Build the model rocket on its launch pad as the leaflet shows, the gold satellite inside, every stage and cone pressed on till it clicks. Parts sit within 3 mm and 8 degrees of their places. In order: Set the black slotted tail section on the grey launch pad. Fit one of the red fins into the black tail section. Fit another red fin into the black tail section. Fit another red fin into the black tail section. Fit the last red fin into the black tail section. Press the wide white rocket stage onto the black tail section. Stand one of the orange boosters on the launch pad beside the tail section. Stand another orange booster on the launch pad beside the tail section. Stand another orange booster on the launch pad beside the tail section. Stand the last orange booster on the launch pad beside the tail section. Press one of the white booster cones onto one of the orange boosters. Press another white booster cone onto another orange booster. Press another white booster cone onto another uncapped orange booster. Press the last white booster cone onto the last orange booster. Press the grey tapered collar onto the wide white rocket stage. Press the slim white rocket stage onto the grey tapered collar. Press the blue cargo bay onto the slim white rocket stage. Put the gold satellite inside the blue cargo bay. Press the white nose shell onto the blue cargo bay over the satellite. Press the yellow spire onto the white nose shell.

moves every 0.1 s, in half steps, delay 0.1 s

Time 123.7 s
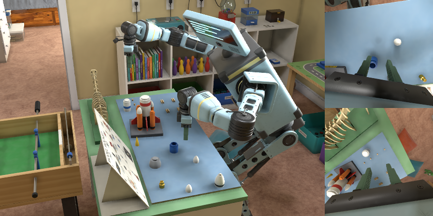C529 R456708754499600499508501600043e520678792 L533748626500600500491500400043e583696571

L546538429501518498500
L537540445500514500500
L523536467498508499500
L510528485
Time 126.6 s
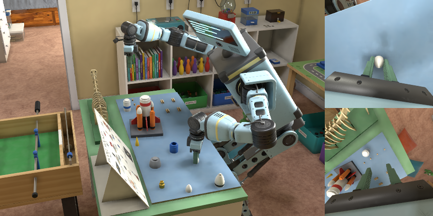C529 R456708754499600499508501600043e520678792 L544770612500600500478500403026e604702567

L470446538e448484505
L452446561
L440450572
L439458577
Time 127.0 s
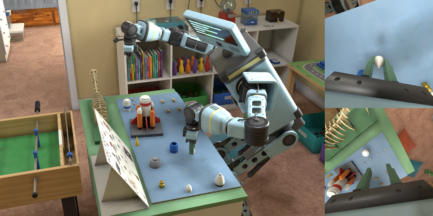C529 R457708754499600499508501600043e520678792 L537759619500600500478500403026e594699568

L439460577
L437460578
L437460578e407476552
L437462578e413474557
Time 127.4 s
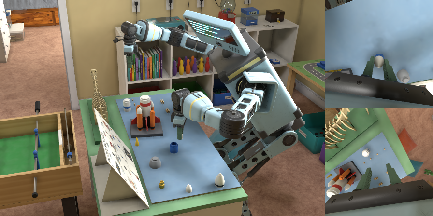C529 R456708754499600499508501600043e520678792 L524750636500600500478500403026e571696576

L439462577e421474564
L439460577e427478566
L437462578e431472573
L439466577
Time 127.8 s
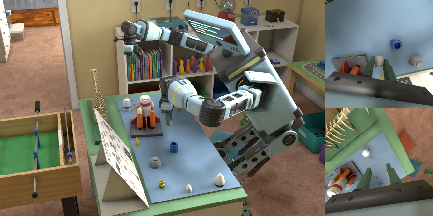C529 R456707754499600499508501600043e520677792 L510741653500600500477500403026e553690590

L437464575
L443470572
L451478563
L460490550
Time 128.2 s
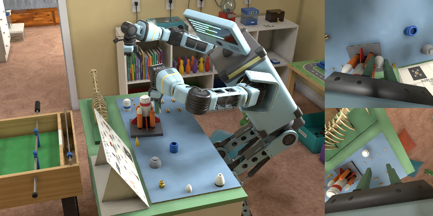C529 R456708754499600499508501600043e520677792 L496733669501600500478500403026e540686607

L474506530
L487516515
L495514506
hold
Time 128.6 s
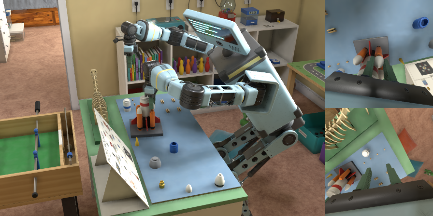C529 R456708754499600499508501600043e520677792 L490734677500600500477500403026e535686616

hold
hold
hold
L501508498
L501514498500502500500
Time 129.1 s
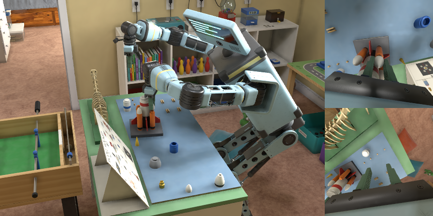C529 R456708754499600499508501600043e520677792 L490734677500600500477500403026e535686616

L501518498
L500516500
L500516500
L500514500
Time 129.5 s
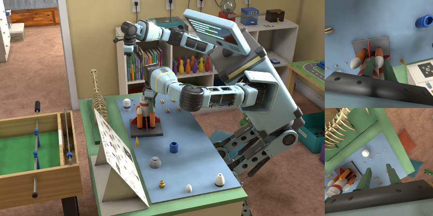C529 R456708754499600499508501600043e520677792 L490738677500600500477500403026e535688615

hold
hold
L500514500
L500524500
L500530500
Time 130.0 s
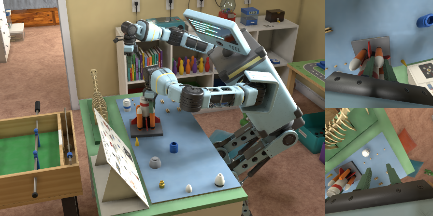C529 R457708754499600499508501600043e520677792 L490739677499600500477500403026e535689615

L501538498
L501538498
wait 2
L501522498
L501508498
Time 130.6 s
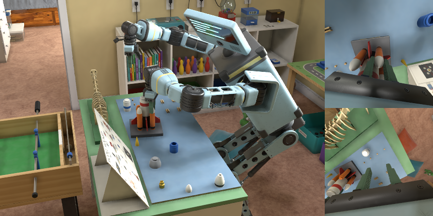C529 R457708754499600499508501600043e520677792 L490740677498600500477500403026e535690615

L501498498
L501490498
hold
L500494500
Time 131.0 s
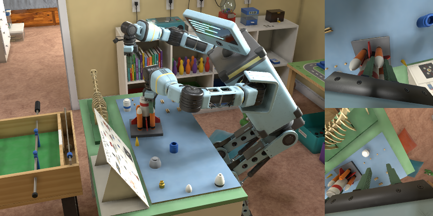C529 R456708754500600499509501600043e520677792 L490739677500600500477500403026e535689615

hold
hold
hold
L501506498
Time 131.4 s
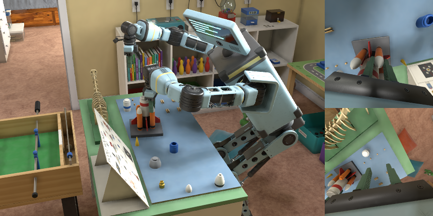C529 R456708754499600499508501600043e520677792 L490738677500600500477500403026e535689615

L501510498499500502517
L501508498
hold
hold
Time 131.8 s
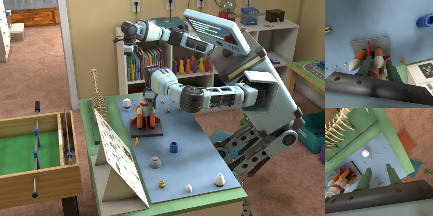C529 R456708754499600499508501600043e520677792 L490739677499600500477499403043e535689615

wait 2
L500478500e502482501
L500456500e502470504
L499446502
L502452494500496500500
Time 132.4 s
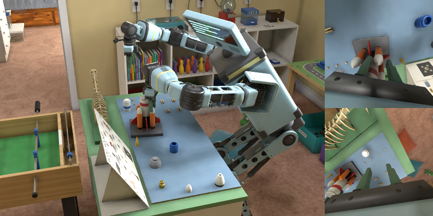C529 R456708754500600499509501600043e520678792 L490735677499600500477499403043e535686615

L517474453501474498500
L531496410500450500500
L535512395500444500500
L535520398501444498500e555510418
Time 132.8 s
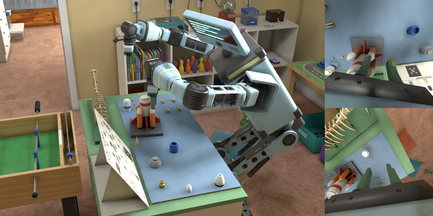C529 R456708754499600499509501600043e520678792 L493729667499600500496500400043e540684607

L534522403500444497500e560506425
L534522403498446499500
L536524401500446500500
L533522401500446500500
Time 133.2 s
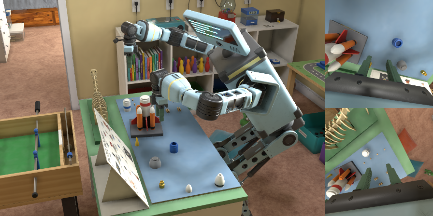C529 R456708754500600499509501600043e520678792 L502733645500600500537500407043e554686590

L534524403500446500500
L534524403500446500500
L534522403500446500500
L534522403498446499500e573514462
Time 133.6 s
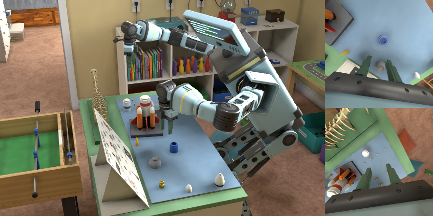C529 R456708754499600499508501600043e520678792 L509739624500600500572500431043e570691577

L536522401498446499500e571512467
L534524403500446500500e572514472
L534524403500446500500
L536522401500446500500
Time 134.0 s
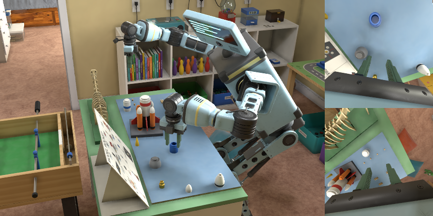C529 R456708754500600499508501600043e520678792 L517744602500600501594500466043e586694570

L536522401500446500500
L534522403500446500500
L534524403500446500500
L533528404498448499500
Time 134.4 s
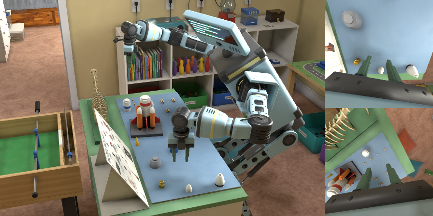C529 R456708754499600499508501600043e520678792 L525749581500600501600500507043e600698567

L530532417497454500500
L524534433499464502500
L514532459500478500500
L506526481500490500500
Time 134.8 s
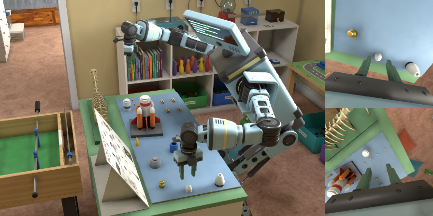C529 R456708754499600499508501600043e520678792 L531755563499600501591500541043e608700566

L501514496
hold
hold
hold
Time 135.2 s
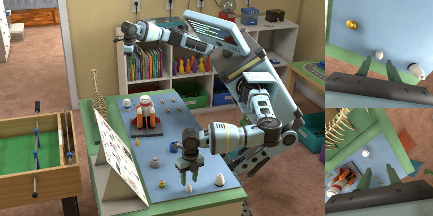C529 R456708754499600499508501600043e520678792 L532759560499600501589500545043e609700566

hold
L500514500
L500530500
L502540501
L500540503
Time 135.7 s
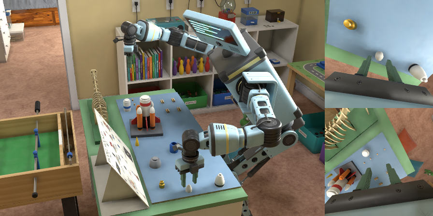C529 R456708754499600499508501600043e520678792 L532762560499600501590500545043e609700566

L500532503
L500522500
L500512500
hold
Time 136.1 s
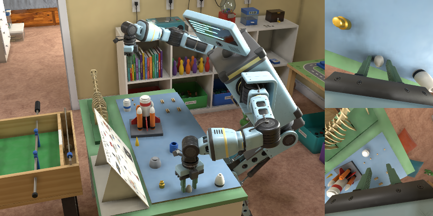C529 R456708754499600499508501600043e520678792 L532769561500600501589500545043e608701566

hold
L501500498498500499460
L501500498498500499460
L500500500500500500460
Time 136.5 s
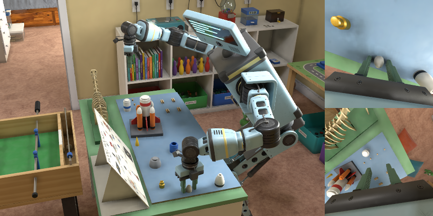C529 R456708754499600499508501600043e520678792 L532770561500600500590500545043e608701566

L500500500500500500472
L500500500
hold
hold
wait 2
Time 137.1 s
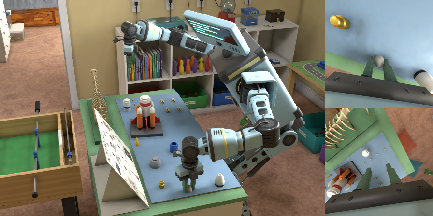C529 R456708754499600499508501600043e520678792 L532770561500600500590500545026e607701566

L496478507
L491456519
L479446545
L467446572
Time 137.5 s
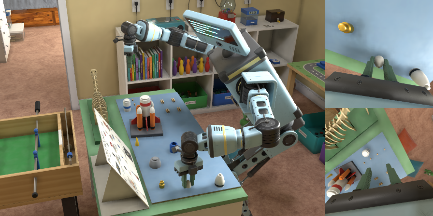C529 R456708754499600499508501600043e520678792 L531764564500600500589500545026e607701566

L459452586e456486502
L455458591e448484505
L455460591e444482507
L458460591
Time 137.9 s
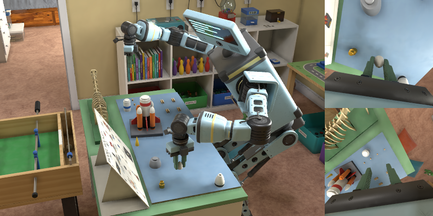C529 R456708754499600499509501600043e520677792 L522753582500600500590500544026e599698567

L457458592
L457460592502498501500
L457462592
Re500500500 L457462592e428474531
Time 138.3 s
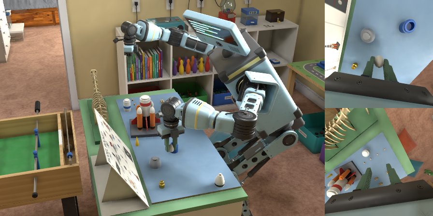C529 R456708754499600499508501600043e520678792 L513744602500600500589500545026e584695571

L458460591e427468538
L458460591
L457460592
L457460592
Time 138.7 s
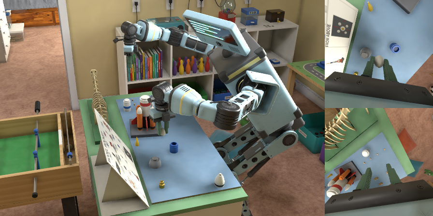C529 R456708754499600499508501600043e520677792 L503736623500600500589500545026e568689579

L458460591
L460462592
L458462594500500500500e437470572
L457460592e443466578
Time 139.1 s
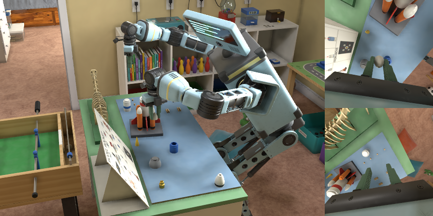C529 R456708754499600499508501600043e520677792 L494727643500600500589500545026e553684591

L458460591
L458462591
L457462592
L457464592
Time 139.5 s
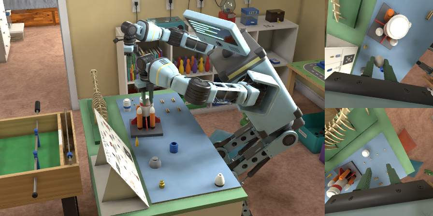C529 R456708754499600499508501600043e520677792 L484718663501600500589499545026e541677610

L457468592
L459474589
L466496579
L472518563
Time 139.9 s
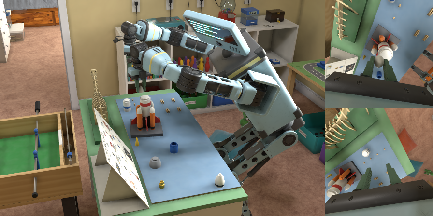C529 R456708754499600499508501600043e520677792 L475712683501600500589499545026e533674633

L480538541
L487546521
L495550509
L499552504
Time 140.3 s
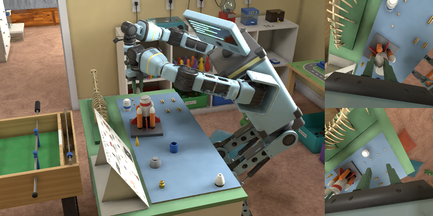C529 R456708754499600499508501600043e520677792 L471720691501600500589499545026e530678644

L499554502
L500552500
L500542500
L500532500
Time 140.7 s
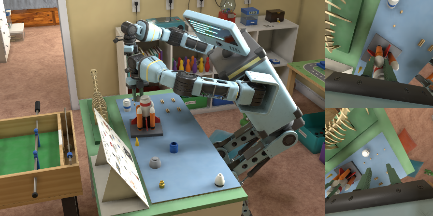C529 R456708754499600499508501600043e520677792 L471731691501600500589499545026e529684642

L500518500
hold
hold
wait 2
L500510500
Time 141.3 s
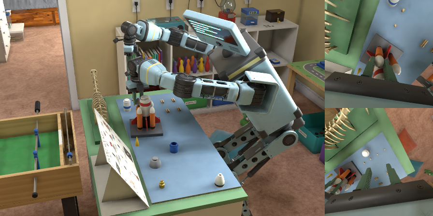C529 R456708754499600499508501600043e520677792 L471735691500600500589500545026e528686641

L503520500500500497500
L503524500
L500520500
L500512500
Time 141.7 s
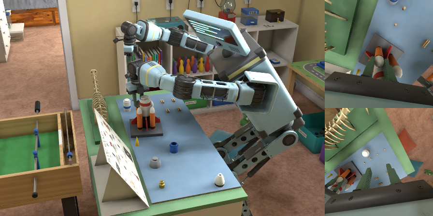C529 R456708754499600499508501600043e520677792 L471738691502600500589498545026e528688641

hold
hold
L500512500
L500522500e501506496
L500530500e500510497
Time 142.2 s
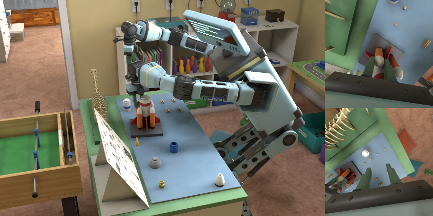C529 R457708754499600499508501600043e520677792 L471739691501600500589499545026e528688641

L498536499e500516497
L498538499e500512500
Le498516499
hold
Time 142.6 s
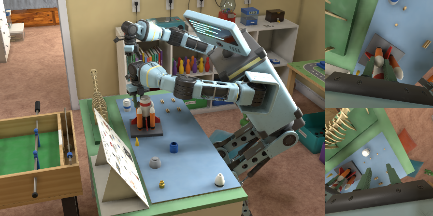C529 R457708754499600499508501600043e520677792 L471740691501600501589499545026e528688641

hold
L498520499
L500506497
L500498500
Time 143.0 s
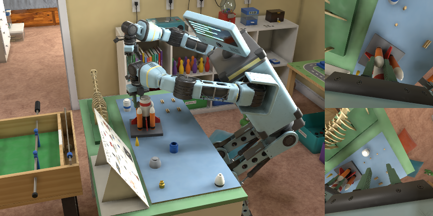C529 R457708754499600499508501600043e520678792 L471740691501600501589499545026e528688641

L500490500
L501488498
hold
hold
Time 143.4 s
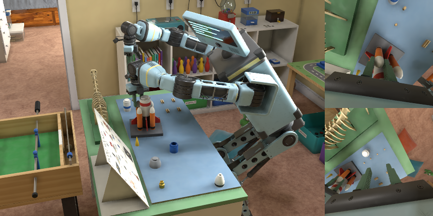C529 R456708754499600499508501600043e520678792 L471738691502600500589498545026e528687641

hold
hold
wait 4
L501506498
L501512498500500500517
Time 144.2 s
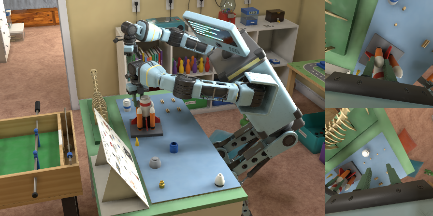C529 R456708754499600499508501600043e520678792 L471738691501600501589498545026e528687641

hold
hold
hold
hold
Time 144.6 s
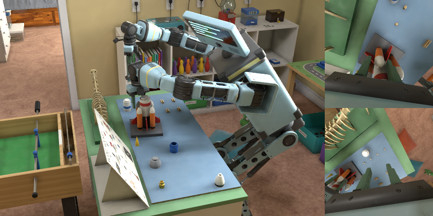C529 R456708754499600499508501600043e520678792 L471740691501600501589498545043e528688640

hold
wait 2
L500478500
L500454500
L500430500
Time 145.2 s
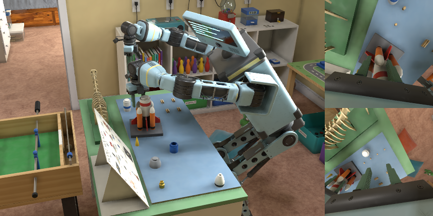C529 R456708754499600499508501600043e520678792 L471736691501600501589498545043e528687640

L500414497
L503408487
L508416473498496499500
L513446448500492500500
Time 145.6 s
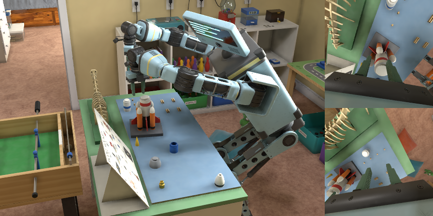C529 R456708754499600499508501600043e520678792 L472718689501600501589499545043e530679642

L519480426500490500532
L522510411500488500500
L523526409500488500500
L525538408500488500500
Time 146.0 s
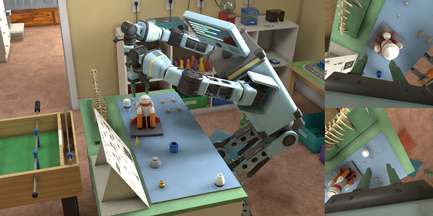C529 R456708754499600499508501600043e520678792 L476715672501600501585499553070e534676628

L525542410500488500500e534516413
L525546410500488500500
L524546412500488500500
L524548412500488500500
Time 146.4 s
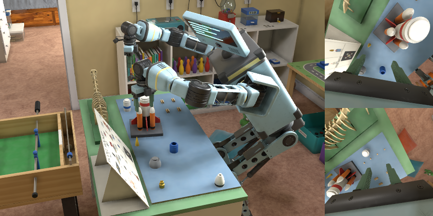C529 R456708754499600499508501600043e520678792 L482725653500600501580499560075e541680608

L522548413500488500500
L524548412498488499500
L525548413500488500500
L525548413500488500500e547522448
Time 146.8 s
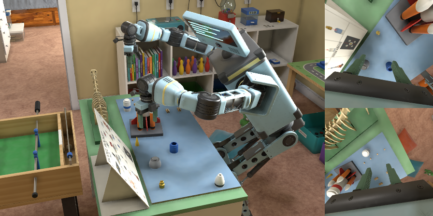C529 R456708754499600499508501600043e520678792 L487735633500600500574499567075e550686594

L524548412500490500500e548518454
L522548413500490500500
L523550416500488500500
L521550431500490500500
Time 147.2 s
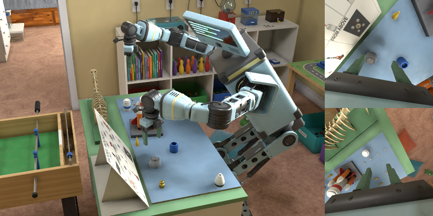C529 R456708754499600499508501600043e520678792 L493746614500600501568499573075e561691583

L516548445500494500500
L509540468500496500500
L505530485
L501514496
